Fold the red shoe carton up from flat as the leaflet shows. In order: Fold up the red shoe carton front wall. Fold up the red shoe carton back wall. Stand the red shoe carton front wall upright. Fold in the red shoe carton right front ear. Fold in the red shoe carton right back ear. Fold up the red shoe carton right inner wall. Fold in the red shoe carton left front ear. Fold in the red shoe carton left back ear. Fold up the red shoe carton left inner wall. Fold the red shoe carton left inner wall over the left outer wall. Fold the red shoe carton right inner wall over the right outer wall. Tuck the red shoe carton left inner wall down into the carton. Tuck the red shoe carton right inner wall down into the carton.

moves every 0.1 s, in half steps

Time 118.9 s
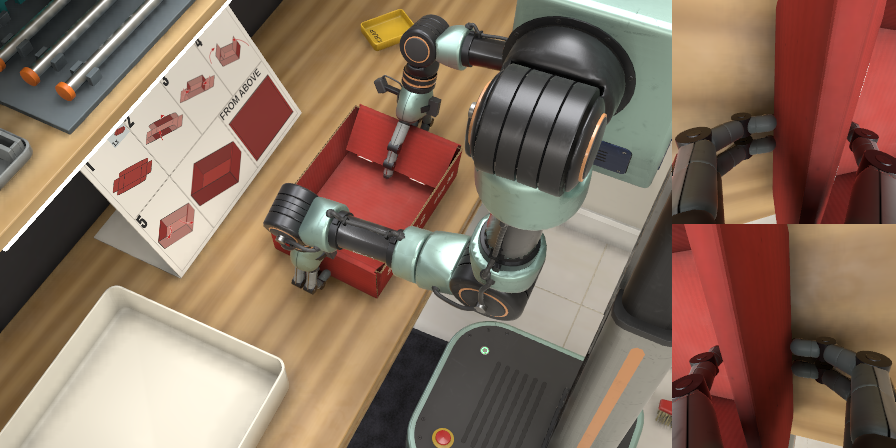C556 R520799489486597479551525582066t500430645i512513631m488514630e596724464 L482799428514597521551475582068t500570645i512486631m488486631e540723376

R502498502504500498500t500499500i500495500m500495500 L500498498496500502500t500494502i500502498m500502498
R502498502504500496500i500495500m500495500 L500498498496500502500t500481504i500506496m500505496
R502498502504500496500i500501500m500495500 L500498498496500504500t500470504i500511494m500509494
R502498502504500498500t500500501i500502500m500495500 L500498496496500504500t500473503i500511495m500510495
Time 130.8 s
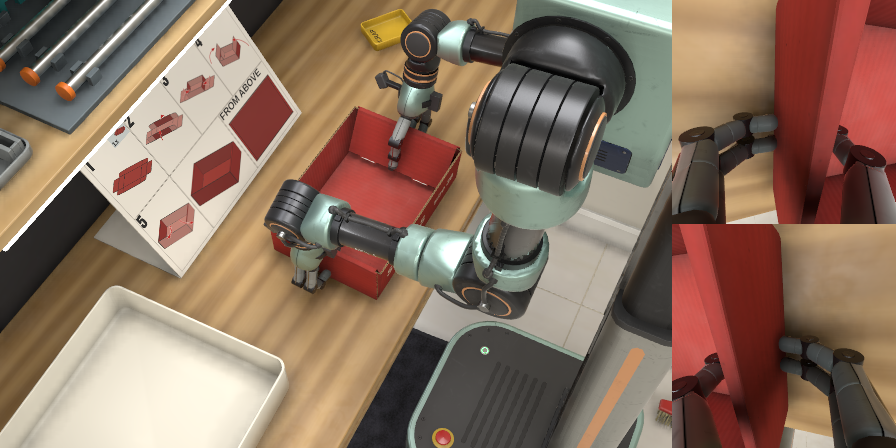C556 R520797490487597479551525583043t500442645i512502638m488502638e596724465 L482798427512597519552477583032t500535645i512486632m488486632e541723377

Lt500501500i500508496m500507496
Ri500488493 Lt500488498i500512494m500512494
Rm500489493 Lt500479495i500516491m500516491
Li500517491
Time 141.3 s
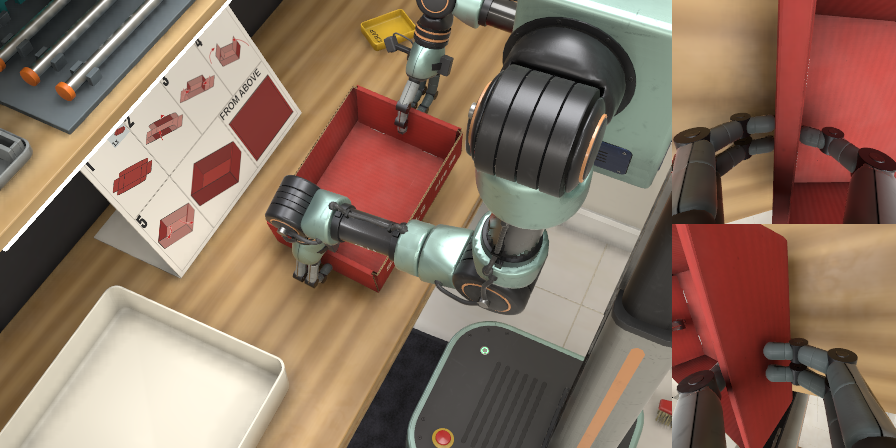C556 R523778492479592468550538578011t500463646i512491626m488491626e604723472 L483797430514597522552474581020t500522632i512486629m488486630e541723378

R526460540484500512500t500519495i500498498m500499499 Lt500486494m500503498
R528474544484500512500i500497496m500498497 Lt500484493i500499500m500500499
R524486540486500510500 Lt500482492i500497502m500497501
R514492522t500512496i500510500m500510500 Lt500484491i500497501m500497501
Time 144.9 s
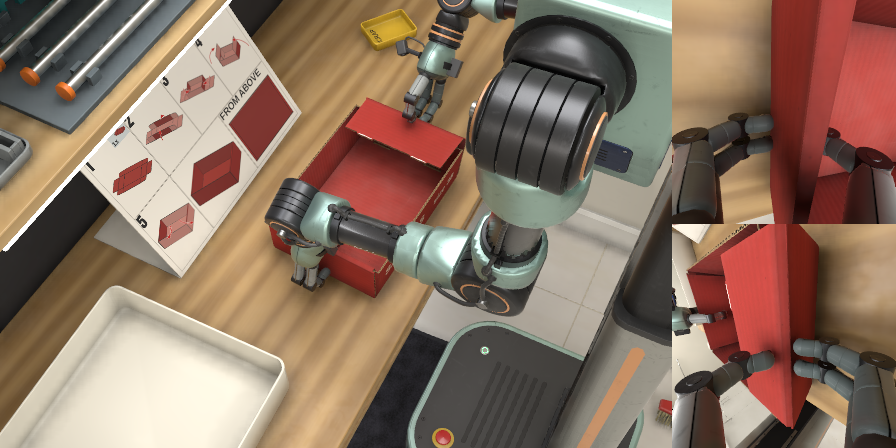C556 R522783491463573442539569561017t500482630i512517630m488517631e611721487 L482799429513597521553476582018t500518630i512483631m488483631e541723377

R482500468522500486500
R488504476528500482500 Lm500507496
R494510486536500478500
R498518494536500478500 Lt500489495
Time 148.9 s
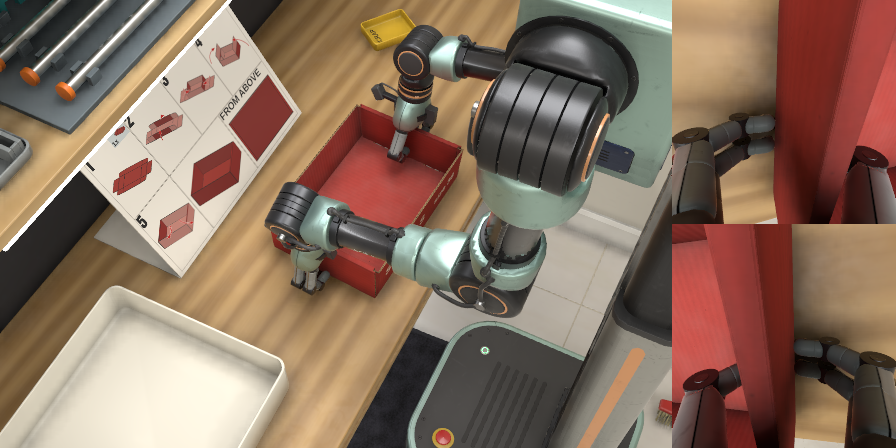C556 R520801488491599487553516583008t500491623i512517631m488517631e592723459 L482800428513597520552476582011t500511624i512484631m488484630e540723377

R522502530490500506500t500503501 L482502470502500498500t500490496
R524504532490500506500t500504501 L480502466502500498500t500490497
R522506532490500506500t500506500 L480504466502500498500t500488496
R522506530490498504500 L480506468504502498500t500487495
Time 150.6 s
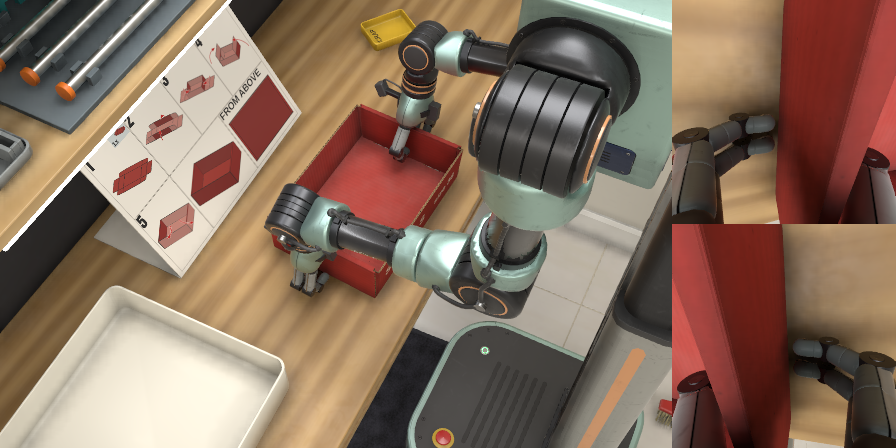C556 R521801489490598485554518583013t500486625i512516630m488516631e594723462 L481801428511597519552478582012t500513625i512484631m488484630e540723377

R512526514510498492500t500517491 L492526482t500484493
R512526516508498494500t500515493 L490526482t500486494
R514526518t500514494 L490528482t500487496m500499501
R514528518502500496500t500512496m500501501 L490532482t500488496
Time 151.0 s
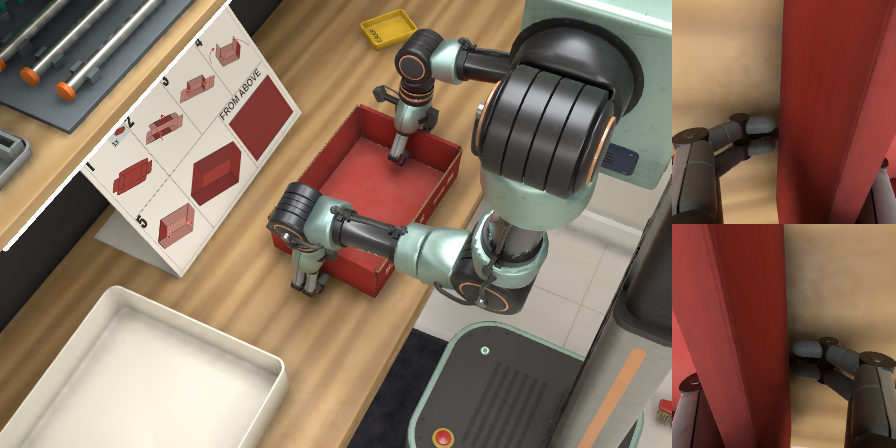C556 R520803489491599490554513583010t500488625i512516629m488515629e592723460 L481803428509598518553480582011t500512625i512485629m488485629e539722379

R514530518t500512497i500501501 L490532482498500498500t500488497
Rt500511498m500502502 L492532482t500489498m500498503
Rt500510499i500502503m500503504 Lt500490499i500497503m500497504
Rt500510499i500503504 Lt500491498
Rt500509499i500504504m500505505 Lt500491498i500495504m500495505
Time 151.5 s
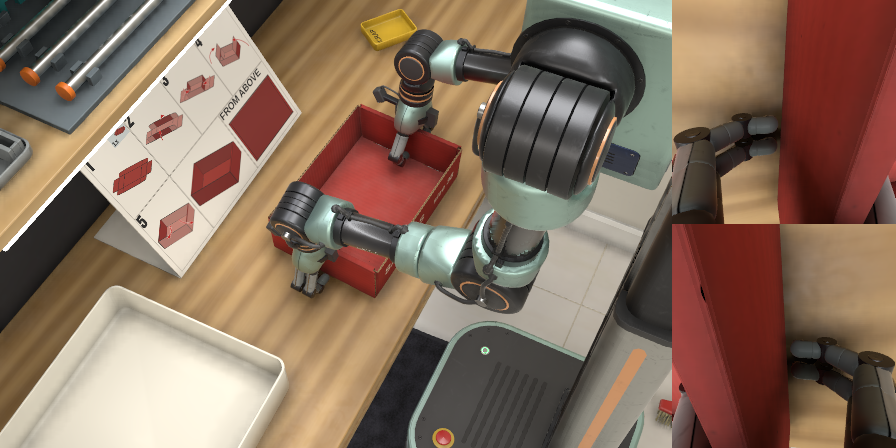C556 R521803489492599490554512583010t500487627i512514628m488514628e591723460 L481803428509598516553482583010t500514628i512487628m488487628e539722379

R510522512t500500501i500515504m500515505 L496524488t500500499i500485504m500485505
R508512506t500490505i500526506m500527506 L498516492t500510502i500475505m500478506
R506504504t500485507i500531507m500532507 L500506496t500514505i500468507m500471508
R502498498t500481506i500530506m500531506 L504500498t500518505i500469506m500467507
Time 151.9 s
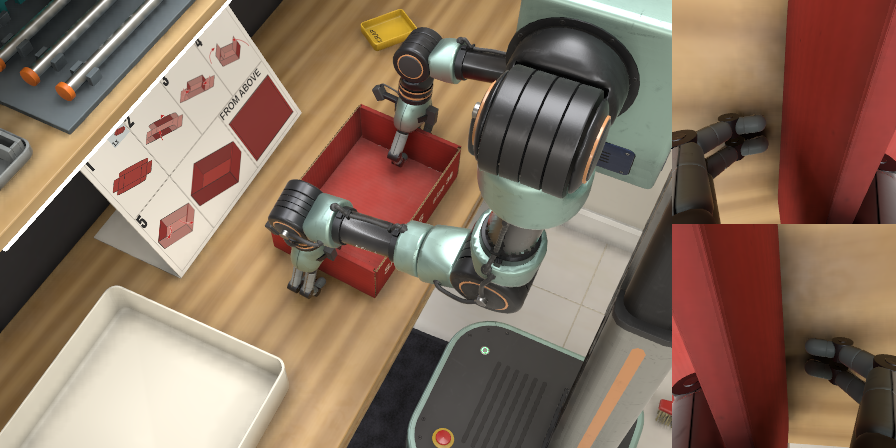C556 R521802489493599491554511583037t500477632i512531632m488531632e592723459 L481802428509598516553482583034t500524632i512472631m488475631e540723379

R502494496t500482504i500525504m500526504 L506496500t500514503i500472505m500469505
R504492498496500502500t500489501i500518503m500519503 L504494496504500496500t500509500i500477503m500473503
R502482500490500506500t500496499i500510502m500510502 L502486494506500494500i500484503
R502472500484498510500t500500498i500502501m500502501 L500476494i500491502m500488502
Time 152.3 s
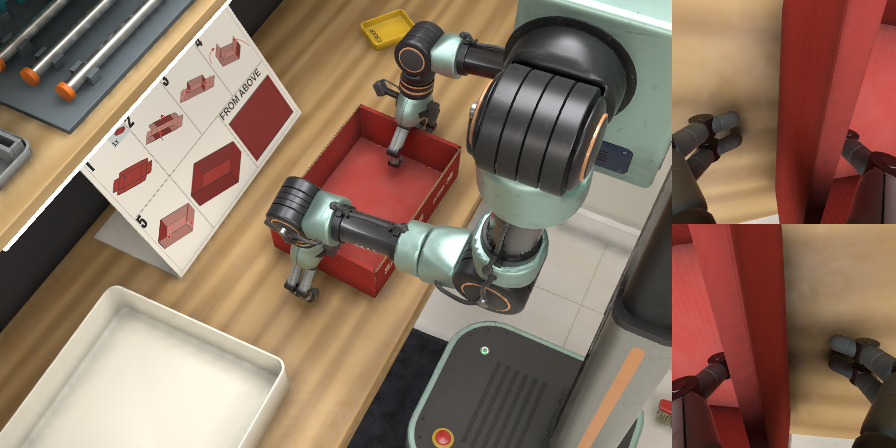C556 R521799489491599487554515583071t500463634i512551636m488552635e593723459 L481799428511598517553479582070t500535633i512449635m488448635e541723378

R502456500482500512500t500501499i500490500m500490500 L500460498508500496500i500499501m500496501
R504442500486500508500t500501499i500485499m500484499 L502440500508500496500i500513500m500513500
R506426502488500508500i500486498m500485498 L502426494510500494500i500517499m500518499
R508412506486500508500 L498414488514500490500m500516498
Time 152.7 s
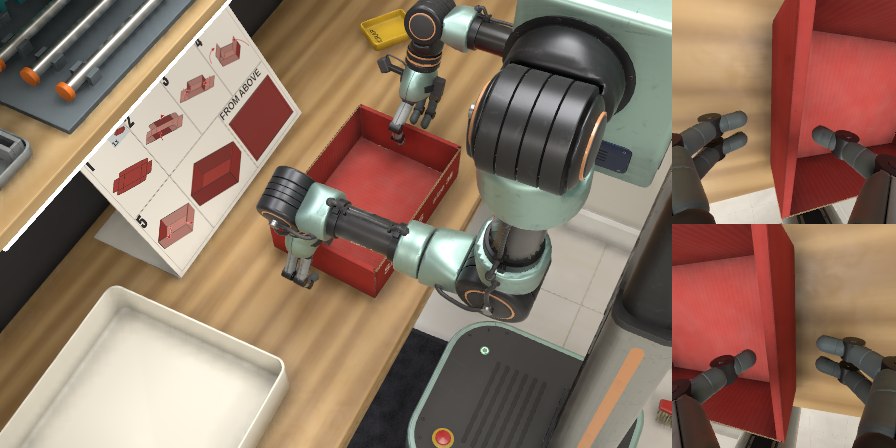C556 R521785489485596477552527581055t500465633i512537634m488537634e598724463 L481785427515596524552472581059t500536633i512460635m488459635e542723375

R516406510484500510500i500496499 L496406478516500490500t500500501i500508499m500509499
R528406516484500510500 L496404466516502490500m500504499
R542408522484500510500 L498408452516502490500
R554408526484500510500 L500408442514500490500
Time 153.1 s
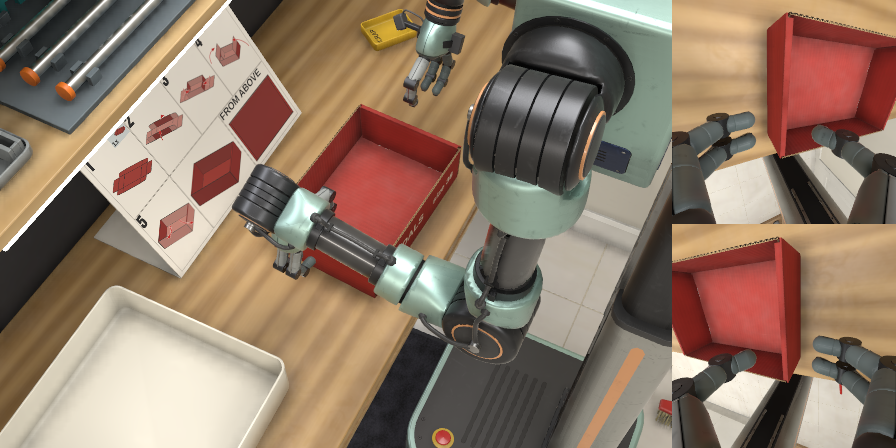C556 R528765493478592467550540577053t500465633i512535634m488535634e610722476 L480765419521591534550460577054t500536634i512465634m488465634e537724363

R548430520488498506500 L502430450510500492500t500500499
R524468508 L502466474506500494500
hold
R498500500
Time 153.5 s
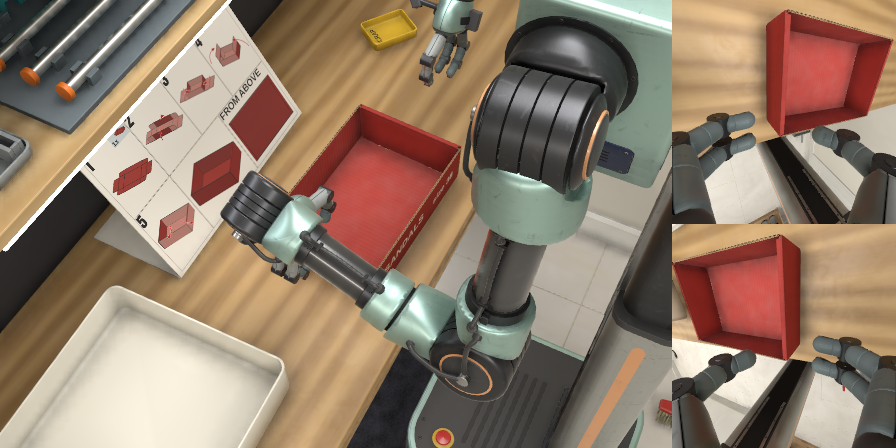C556 R532759495477590463548543576053t500465633i512535634m488535634e619718488 L480758415524589538548455575054t500536633i512465634m488465634e532722350

R500500500
hold
hold
R504500498
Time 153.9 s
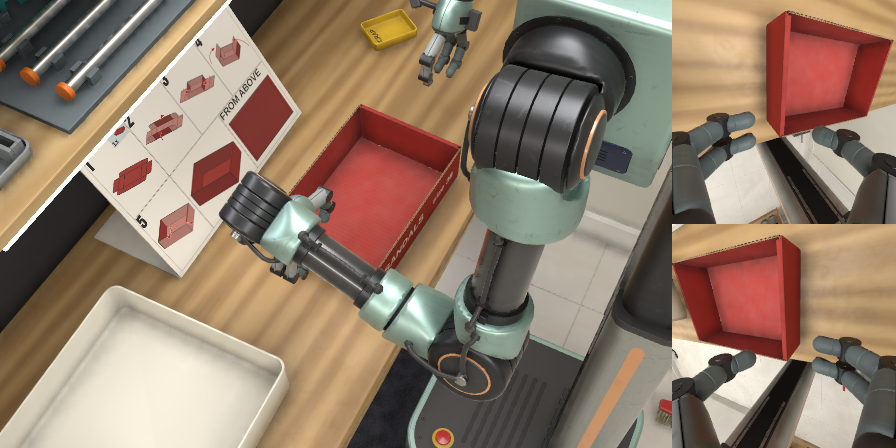C556 R532759495477590463548543576053t500465633i512535634m488535634e619718488 L480759415524589538548455575054t500536633i512465634m488465634e532722350

R504500498
hold
hold
hold
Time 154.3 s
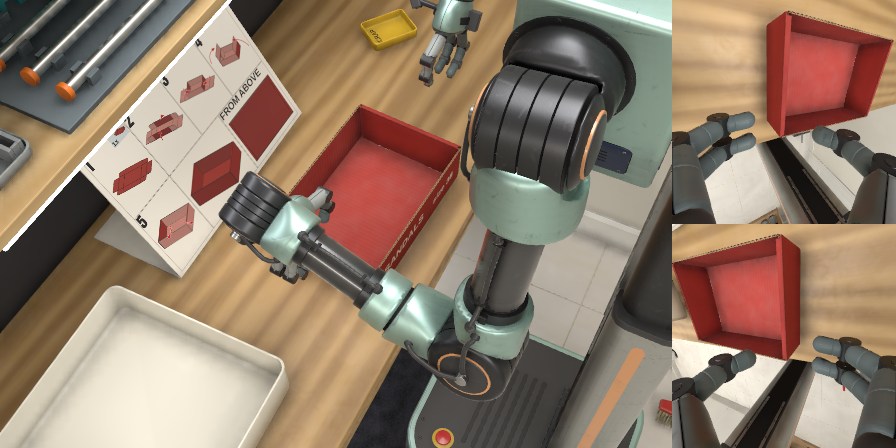C556 R532759495477590463548543576053t500465633i512535634m488535634e619718488 L480759415524589538548455575054t500536633i512465634m488465634e532722350

hold
hold
hold
hold
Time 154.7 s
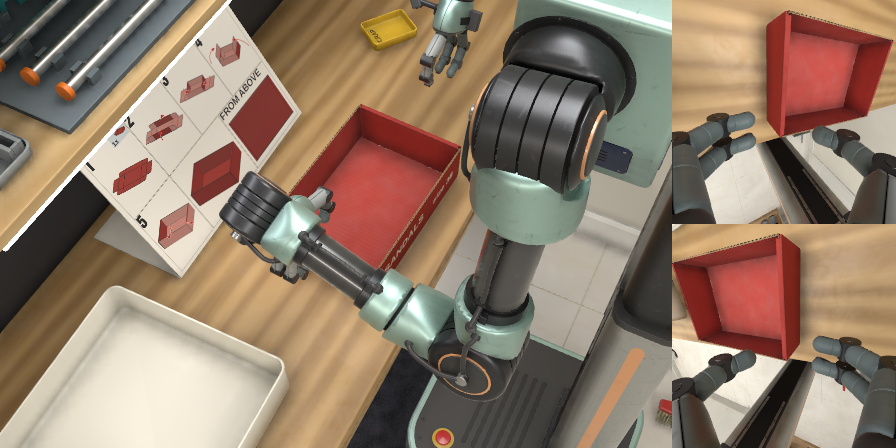C556 R532759495477590463548543576053t500465633i512535634m488535634e619718488 L480759415524589538548455575054t500536633i512465634m488465634e532722350

hold
hold
hold
hold
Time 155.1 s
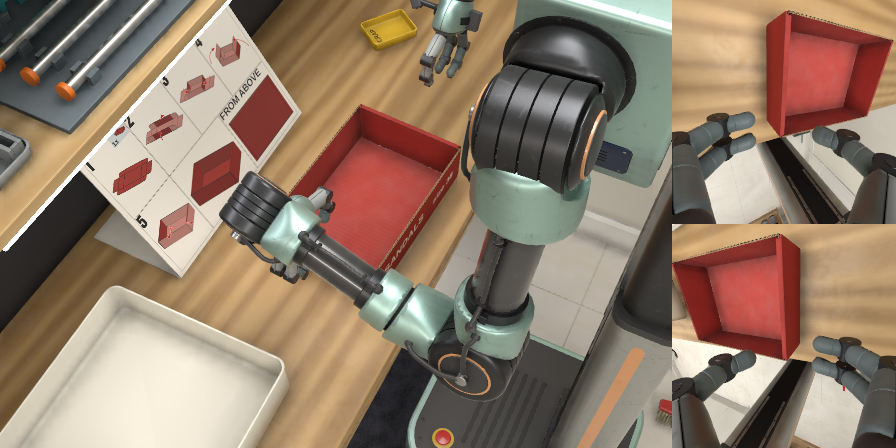C556 R532759495477590463548543576053t500465633i512535634m488535634e619718488 L480759415524589538548455575054t500536633i512465634m488465634e532722350

done
